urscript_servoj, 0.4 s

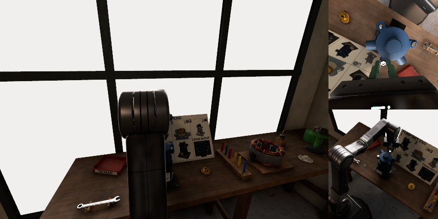R joints -3 26 64 0 91 144, 565 -42 985, 0 0 -100, -63 78 0, 21. Torso joints 264. Base. Camera -76 -9 1350, 95 -9 -30, -10 -100 0
servoj([-0.0471, 0.4466, 1.1096, -0.0043, 1.5849, 2.5087])
rq_move(206)
set_torso([0.264])
set_base([0.000, 0.000, 0.0000])

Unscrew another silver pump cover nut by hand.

servoj([-0.0471, 0.4478, 1.1073, -0.0041, 1.5876, 2.6222])
rq_move(255)
